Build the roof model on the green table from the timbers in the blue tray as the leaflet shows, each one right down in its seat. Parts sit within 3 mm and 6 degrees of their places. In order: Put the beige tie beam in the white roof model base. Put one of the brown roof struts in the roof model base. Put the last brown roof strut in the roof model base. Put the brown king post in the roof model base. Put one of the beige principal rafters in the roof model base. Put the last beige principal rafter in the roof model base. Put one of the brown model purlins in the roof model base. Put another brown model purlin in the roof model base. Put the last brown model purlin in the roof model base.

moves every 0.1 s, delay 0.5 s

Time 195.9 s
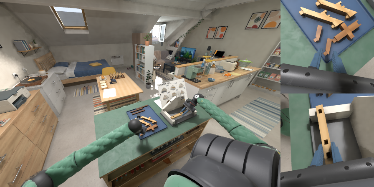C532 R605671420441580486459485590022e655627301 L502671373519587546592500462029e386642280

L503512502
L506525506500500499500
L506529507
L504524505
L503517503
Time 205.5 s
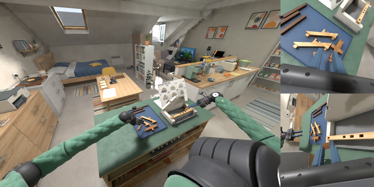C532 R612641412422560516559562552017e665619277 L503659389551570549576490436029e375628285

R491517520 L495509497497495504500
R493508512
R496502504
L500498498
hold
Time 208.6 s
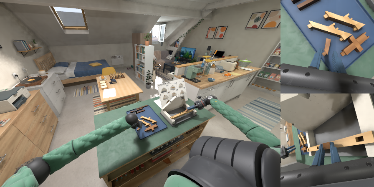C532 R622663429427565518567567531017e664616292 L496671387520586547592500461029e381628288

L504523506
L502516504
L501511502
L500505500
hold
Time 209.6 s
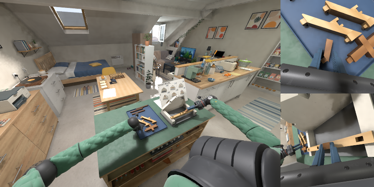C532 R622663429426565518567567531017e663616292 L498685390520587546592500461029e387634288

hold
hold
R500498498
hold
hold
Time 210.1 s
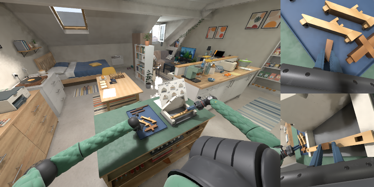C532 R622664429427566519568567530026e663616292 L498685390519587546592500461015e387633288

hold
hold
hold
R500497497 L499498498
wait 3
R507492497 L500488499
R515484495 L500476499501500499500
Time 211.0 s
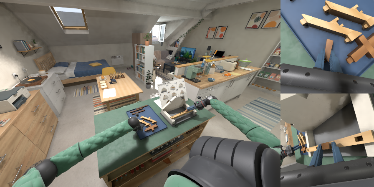C532 R622664429427566519568567530026e663616292 L498685390519587546592500461015e387633288

R521476492 L502462499502501498500e497485510
R519470489 L505455498503502497500
R502464483501500501500 L509452499506505494500
R482461476501500502505 L514456499509508491500
R465465472502501504500 L519458500512510489500
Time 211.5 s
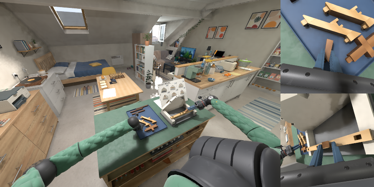C532 R624662428427566519568567530026e664616291 L498682390519587546592500461015e386633288

R456471472502501505500 L524459499513510488500
R452479474502501506500 L527463499512509488500
R450481475503501506500 L532465500512510488500e509504503
R451485475503501506500 L535470501512510489500e513504505
R449486476502501506500 L538473501512510489500e517507505
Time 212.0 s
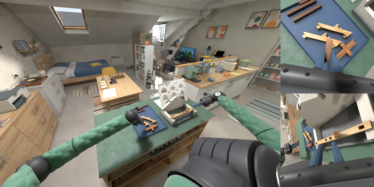C532 R625646420426565520567567531031e666613284 L502661390532579552588495453015e381627289

R447487476502501506500 L541479502512509488500e522511506
R447488477502501506500 L541486505512509489500
R447489477502502506500e494512493 L538497509510508490500
R447490479503502506500e493511496 L533504511507506492500
R446493480503501506500 L520506507504503496500
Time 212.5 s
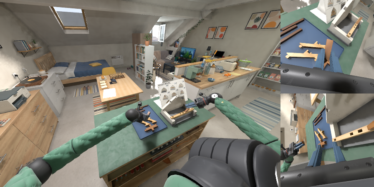C532 R600637408421557525562572532031e665620272 L518644391555559559577490437015e383629289

R445494482503501506500
R448498487502501505500 L500499499501500500500
R456502492 L499498498
R473502496
R490500497
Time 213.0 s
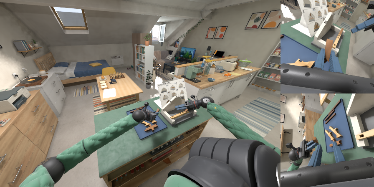C532 R573632398417548529556576534031e662626265 L537641396571539558566489426015e393634292

hold
R501498498
hold
hold
R487504504
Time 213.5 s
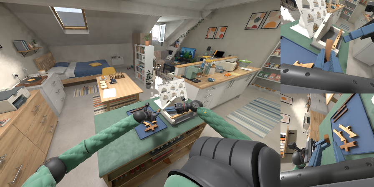C532 R553632394415543531552578535031e660630268 L538641396572538558566490426015e396635292

R475510508500500501500
R472511510
R477510507
R483506505500501500500
R489504502
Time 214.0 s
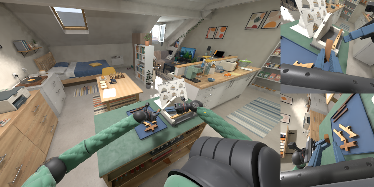C532 R553632394415543531552578535031e659630268 L538641396572538559566490426015e395635292

R494501500
hold
hold
R500498499500500500470
hold
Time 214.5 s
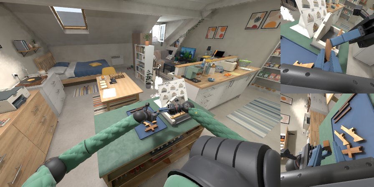C532 R541638399415542531551579534031e658631278 L538641395572538558566490426015e396635291

hold
hold
hold
hold
L500498498500500500510
L500498498500500500509
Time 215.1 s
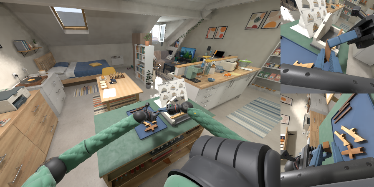C532 R540638399415542531551579534016e658631278 L538641396572538558566490426015e396635292

hold
hold
R504500502 L496496495
R511504508 L488493489
R520506511501498499500 L480492484500501501500
R527505510503494497500 L473495480499502503500e472485495
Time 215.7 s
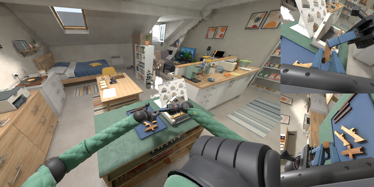C532 R540639399415542531551579534015e658631278 L538641396572538558566490426024e396635292

R528504507505490495500 L473503481497504507500e470471503
R524502504507487493500 L476515485494506512500
R517500501508485492500 L482523491492508515510
R516499500509484491500 L484527493492509517500
R516500499509484491500 L485528494492509517500
R515500498508485491500 L487527493492509516500
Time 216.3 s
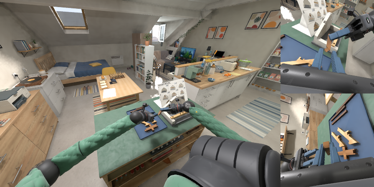C532 R547641403414543529551577537015e657632278 L531639390572540557565490425024e388634289

R515498498508484491500 L487527494492508517500
R515498499508484491500 L489527494492508517500e513470522
R516498500508484491500 L490530495492508516500
R515499499508485492500 L493531497493508515500
R516499499508485492500 L495525498495506511500
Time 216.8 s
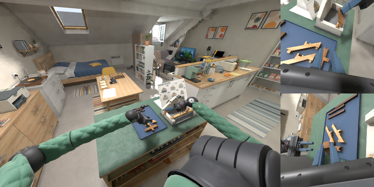C532 R559643404416553512548562562015e660626285 L521653385564565541556497417024e378610297

R516499499508484491500 L498512498497503506500
R516498499508484491500
R516498499508484491500e505479519
R517499500508484491500
R517499501508484492500
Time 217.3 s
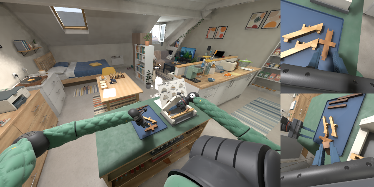C532 R566643405423564498536545582015e662619292 L516669384548585523544500410034e384600305

R517499501508484492500 L500499499
R517499501508485491500
R516499501508485491500
R517499501509484491500
R517500502509484491500
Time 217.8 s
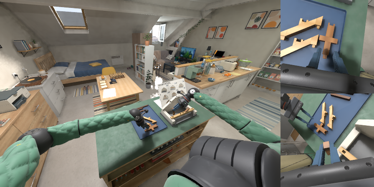C532 R574643405435575489519530593015e664612297 L516670384545587521543500410034e385599306

R517500502508485492500
R516500503508485492500
R517501503508484491500
R517502505508484491500
R519505507508484491500
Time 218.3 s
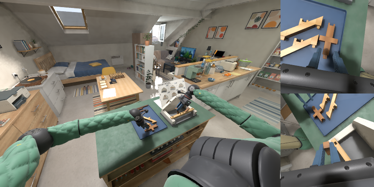C532 R583643406451586485495515599015e666606301 L516671384545587521543500410034e385599306

R515512511507488493500
R508522515504493496500e498487518
R502526515e496488521
R498523512e495491520
R497515506e496494514
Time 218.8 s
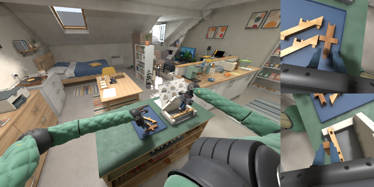C532 R592645409469594486469504595015e667601303 L516670384545587521543500410034e385599306

R498505501501500500500
hold
hold
R500498498
R500500499
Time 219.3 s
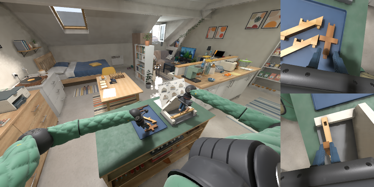C532 R596656416476596488458501591015e666596309 L516671384545587521543500410034e385599305

R500502498
R500503498501500499500
R500503497
R500503498
R500503498
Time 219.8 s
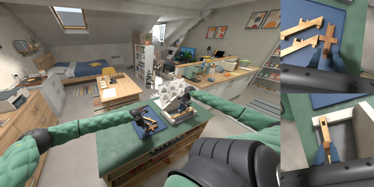C532 R595658416476597489458500591015e666596309 L516671384545586521543500410034e385599306

R500504499
R500505498
R499504498
R499504498
R499503498
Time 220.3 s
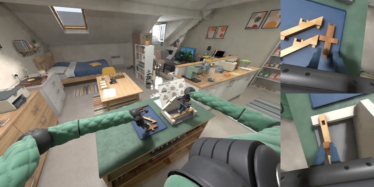C532 R596660416477597490458500591015e666597309 L516671384545586521543500410034e385599305

R500501498
hold
hold
L504512501
L508525502
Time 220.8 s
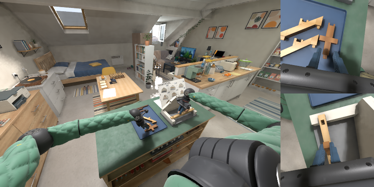C532 R596663416477597490458500591015e666597309 L516671384545587521543500410034e385599305

L510530502
L508523503501500501500
L505517502
L503510500
L501505500
